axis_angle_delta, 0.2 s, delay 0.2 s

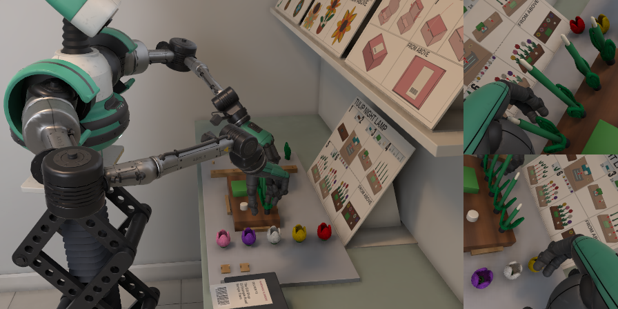R 472 -188 155, 0 0 -100, 61 79 0, 47, tips 15 16 125, 24 77 125, 6 78 126, -10 40 66, -21 39 59. L 466 116 103, 4 -2 -100, -92 38 -4, 48, tips 14 -14 125, 24 -77 126, 6 -76 126, -10 -42 58, -21 -41 53. Base. Camera 456 -1187 723, -5 91 -40, 100 4 -2

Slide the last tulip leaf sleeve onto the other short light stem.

right position: 0.0 0.0 0.0; gripper: 4.7; thumb: 0.1 0.0 0.0; index: 0.0 0.0 0.0; middle: 0.0 0.1 0.0; ring: 0.0 0.0 0.0; little: 0.0 0.1 -0.1
left position: 0.0 0.0 0.7; gripper: 5.5; thumb: 0.1 0.2 0.0; index: 0.0 -0.5 0.0; middle: 0.0 -0.6 0.0; ring: 0.0 0.0 0.5; little: 0.0 0.1 0.4
